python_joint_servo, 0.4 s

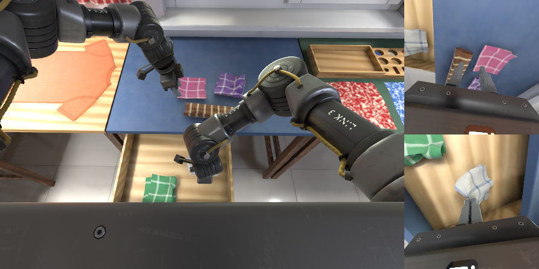R joints 69 -8 -125 101 -66 -42 111, 357 -5 767, 28 3 -96, 96 -1 28, 2. L joints 90 11 -119 73 -49 7 -111, 621 90 904, 11 -20 -97, 99 7 10, 35. Torso joints 810. Base. Head 0 62. Camera 115 0 1487, 47 0 -88, 0 -100 0
right.servo_j([1.211, -0.131, -2.176, 1.758, -1.157, -0.727, 1.935])
right.gripper.move(0.002)
left.servo_j([1.577, 0.193, -2.071, 1.271, -0.862, 0.130, -1.936])
left.gripper.move(0.035)
torso.move(0.810)
base.move(0.000, 0.000, 0.000)
head.move(-0.001, 1.081)

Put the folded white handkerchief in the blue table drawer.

right.servo_j([1.155, -0.135, -2.187, 1.750, -1.146, -0.730, 1.932])
right.gripper.move(0.003)
head.move(-0.004, 1.082)
